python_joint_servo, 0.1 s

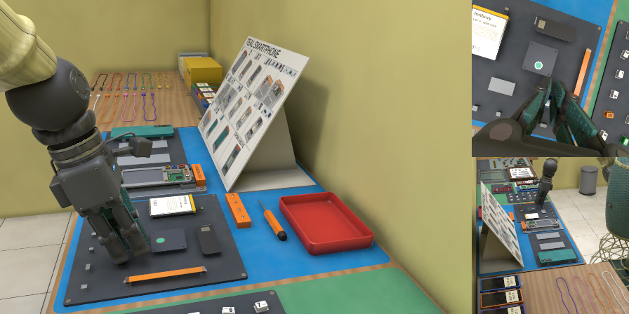R joints 157 25 21 133 -72 -35 73, 591 -183 33, 29 -1 -96, -5 -100 0, 10. Torso joints 419. Camera 603 -649 359, 28 88 -39, 96 -29 2
arm.servo_j([2.748, 0.434, 0.365, 2.328, -1.257, -0.606, 1.276])
arm.gripper.move(0.010)
torso.move(0.419)

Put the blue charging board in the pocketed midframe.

arm.servo_j([2.763, 0.448, 0.380, 2.324, -1.228, -0.633, 1.253])
arm.gripper.move(0.007)
torso.move(0.418)
